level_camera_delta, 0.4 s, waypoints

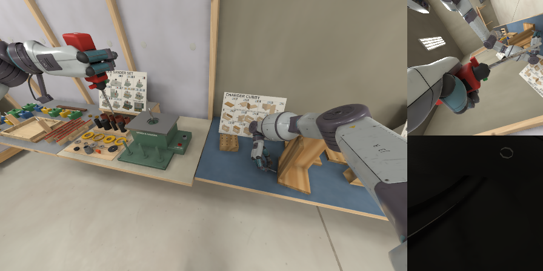R 360 642 451, 48 65 -60, -77 -2 -63, 0, tips 24 46 133, 27 67 136, 8 56 79. L -260 91 456, 56 2 83, -82 11 56, 0, tips 13 -57 141, 27 -38 131, 8 -44 97. Base. Head -11 41. Camera 1443, 0 66 76, 100 0 0

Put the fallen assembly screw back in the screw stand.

R492482498502501501500t500504499i500496498m500500500 L500500500499500501500t504482492i499503497m500505495 B500500500
